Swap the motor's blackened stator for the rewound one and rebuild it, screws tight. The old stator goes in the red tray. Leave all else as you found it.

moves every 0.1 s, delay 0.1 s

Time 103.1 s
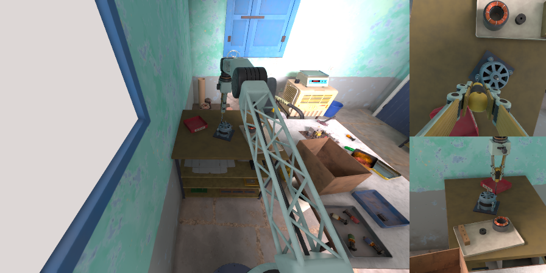C541 R540653515500600500498500400029e547555398

R500500500500541500500
R500500500500541500500
R499500500500541500500
R499500499500541500500
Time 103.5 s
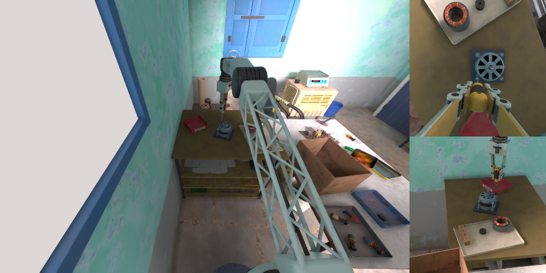C541 R540653515500600500441500419029e547555398

R500500499500541500500
R500499500500540500500
R500500501500540500500
R500500500500541500500
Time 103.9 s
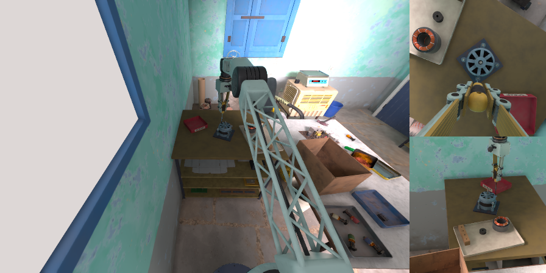C541 R540653515500600500405500468029e546555398

R500500500500541500500
R500500500500540500500
R500500500500540500500
R500500500500541501500
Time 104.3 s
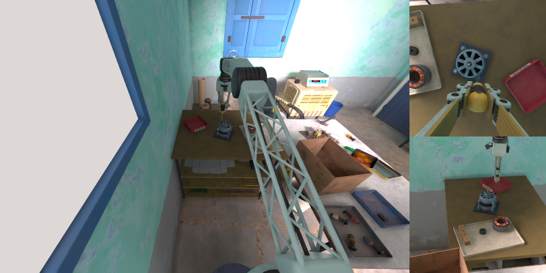C541 R540653515500600500404500528029e546555398

R500500500500541501500
R500500500500541500500
R500500500500541500500
R500500500500541500500
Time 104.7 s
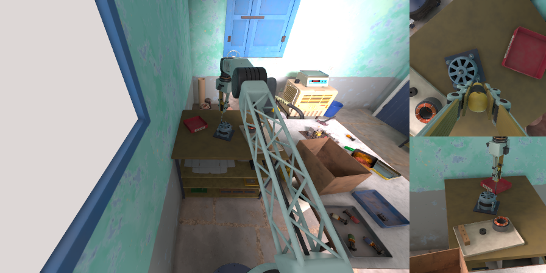C541 R540653515500600500438500578029e546556398

R500500500500541500500
R500500500500541500500
R500500500500541500500
R500500500500540500500
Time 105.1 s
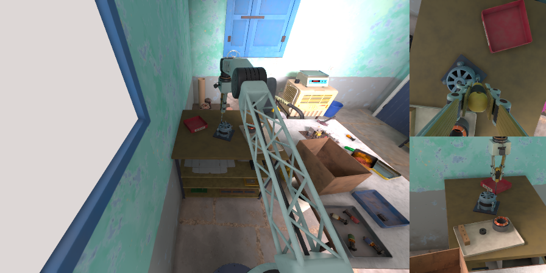C541 R540654515500600500495500600029e546556398

R500500500500540500500
R500502500500534500500
R500504500500525500500
R500505500500514500500
